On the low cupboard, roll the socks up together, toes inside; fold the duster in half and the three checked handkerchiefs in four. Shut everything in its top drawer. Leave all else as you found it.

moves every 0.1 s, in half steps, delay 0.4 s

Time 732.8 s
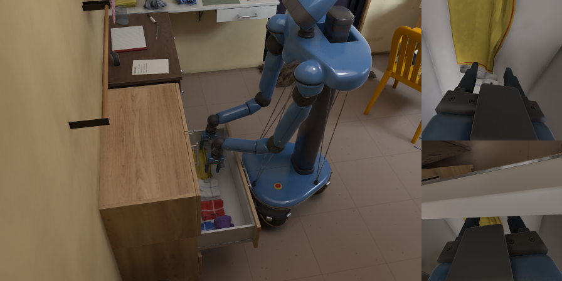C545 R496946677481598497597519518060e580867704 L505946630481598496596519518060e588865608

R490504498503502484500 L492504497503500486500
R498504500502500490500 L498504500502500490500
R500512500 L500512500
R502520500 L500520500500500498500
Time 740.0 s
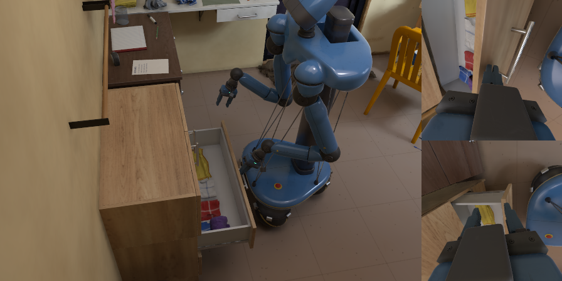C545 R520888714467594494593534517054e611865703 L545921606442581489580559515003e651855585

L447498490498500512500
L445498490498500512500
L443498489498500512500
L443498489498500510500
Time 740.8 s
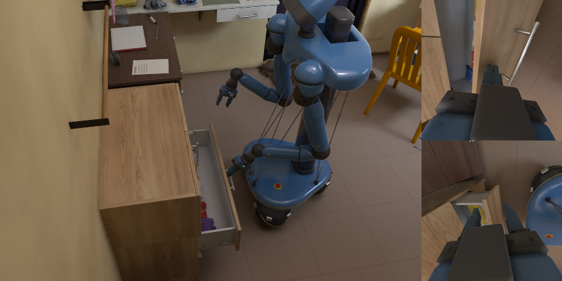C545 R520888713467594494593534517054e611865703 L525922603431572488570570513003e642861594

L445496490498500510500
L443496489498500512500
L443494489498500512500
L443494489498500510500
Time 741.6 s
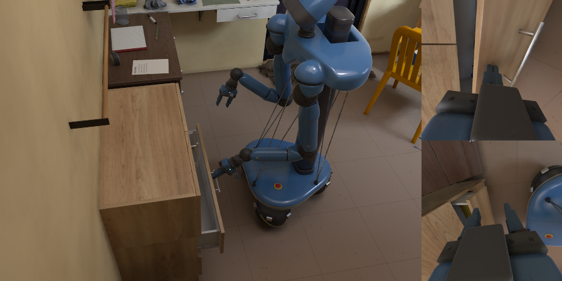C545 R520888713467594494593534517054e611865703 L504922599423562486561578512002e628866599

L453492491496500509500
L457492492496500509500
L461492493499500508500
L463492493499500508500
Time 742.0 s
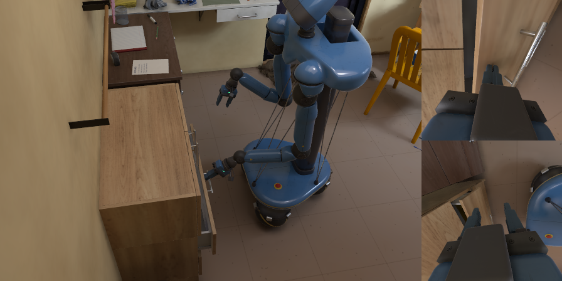C545 R520888713467594494593534517054e611865703 L494922597419557485556582511002e619867600

L465492493
L467490494499500506500
L469490494499500506500
L471490495499500506500
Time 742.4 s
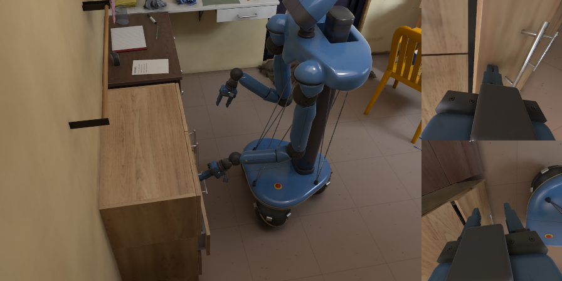C545 R520888713467594494593534517054e611865703 L487922596417554485553584510002e613868601

L474490495499500506500
L482490497
L488490498
hold
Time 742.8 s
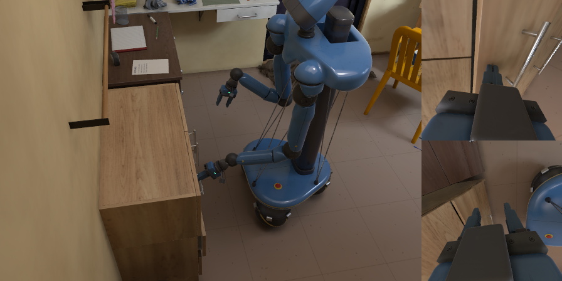C545 R520888713467594494593534517054e611865703 L482922595416552484551585509002e608868601

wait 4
L484488497499500506500
L476486498
L476486498
L480486498
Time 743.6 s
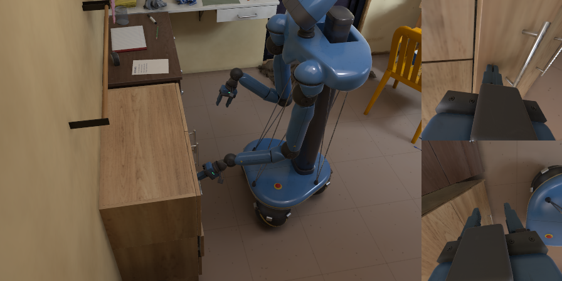C545 R519888713467594494593534517054e611865703 L480922594416551484550586509002e606868601

L486494497
L486494497
L482496497
L480496496
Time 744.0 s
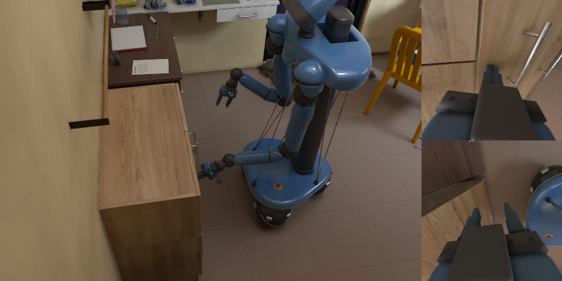C545 R519888713467594494593534517054e611865703 L478921594415550484549587509003e604868601

L478496496
hold
L476496496
hold
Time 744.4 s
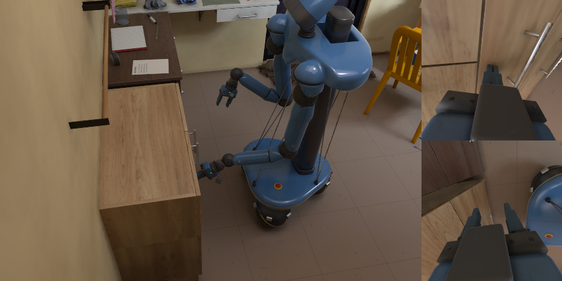C545 R520888713467594494593534517054e611865703 L477921594415550484549587509002e603868601

hold
L490496498
L504496503
L519494506502500500500
R500498500500500500540 L537496507503500496540
L554494506502500490540
L562488503503500486540
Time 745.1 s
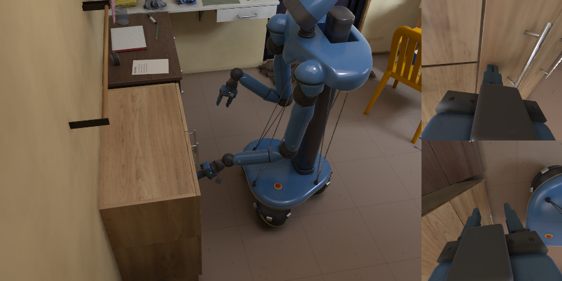C545 R520888714467594494593534517054e611865703 L477921594415550484549587509003e603868601

L572480497503500482540
L579470490504500480540
L582466487504500480540
L580464486503500482540
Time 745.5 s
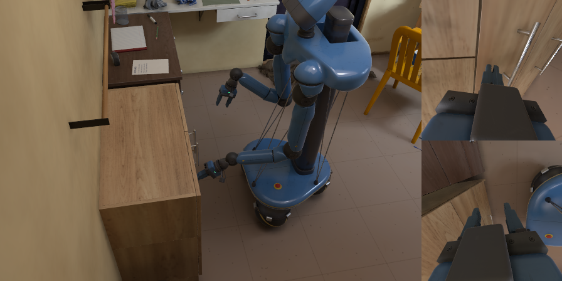C545 R519888713467594494593534517054e610865703 L484920595416553485552585510004e610868601

L576466486504500480540
L570468486504500478529
L566468484504500480500
L566468482502500480500
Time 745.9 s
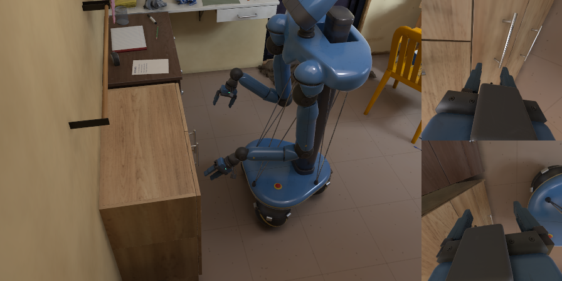C545 R519888713467594494593534517094e611865703 L499915594423563486562578512044e625866601

L564468481502500478500
L561466481504500478500
L559464478504498478500
L555466480504498480500
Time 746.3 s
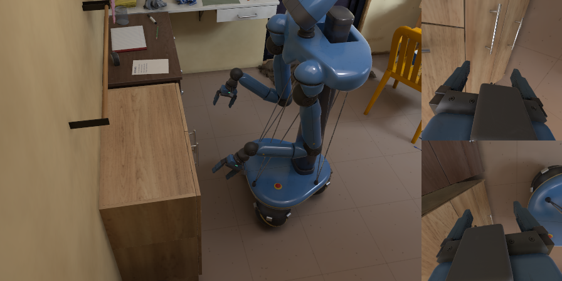C545 R519888713467594494593534517094e611865703 L517906590435575489574566514094e635864603

L531480485502500488500
L509494494
hold
hold
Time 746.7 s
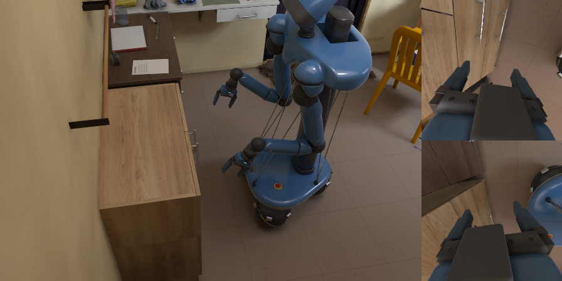C545 R519888713467594494593534517094e611865703 L531898586448585491583553516094e639862607

hold
hold
hold
hold
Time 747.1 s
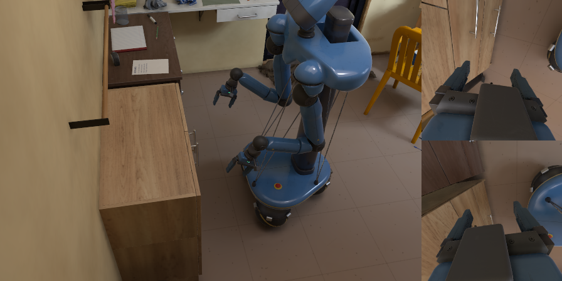C545 R519888713467594494593534517094e611865703 L536896585452587492586548516094e639862609

hold
hold
hold
hold
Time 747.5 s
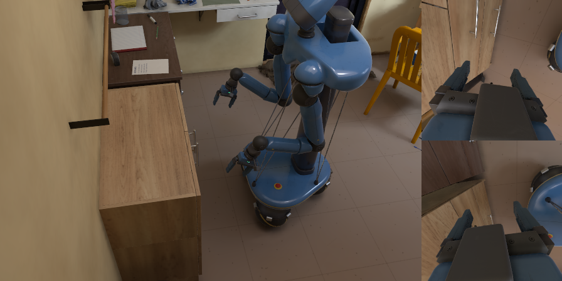C545 R519888713467594494593534517094e611865703 L535896585452587492586548516094e639862609

hold
